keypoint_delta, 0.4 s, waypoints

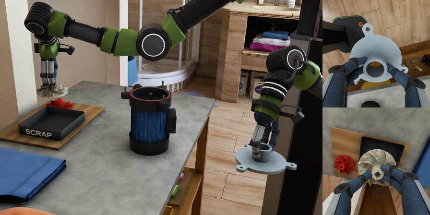R -355 414 1191, 0 100 0, 2 0 -100, 17, tips 0 -17 145, 12 17 145, -12 18 146. L 278 462 848, 0 100 0, -61 0 -79, 37, tips 0 27 144, 12 -28 146, -12 -28 147. Base. Camera 588, 1 38 92, 100 -4 0

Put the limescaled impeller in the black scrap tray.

R497558493500501481499500509t500522491i500481492m500479490 L500501500510501511492501488t500471489i500526491m500527490
